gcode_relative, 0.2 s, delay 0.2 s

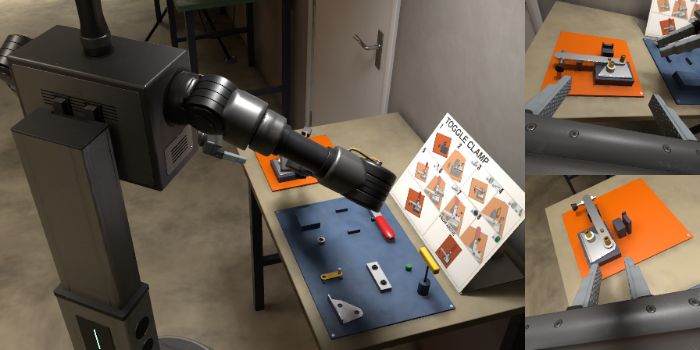R 471 -304 967, 68 31 -67, 42 -91 1, 34. L 489 -107 965, 42 -81 -41, -89 -46 0, 110. Camera -900 -823 2086, 71 33 -62, 41 -91 -2

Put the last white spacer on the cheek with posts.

T1 G91 G1 X-39.7 Y-27.5 Z-4.7 A0.6 B-0.7 C-4.0 S33.5
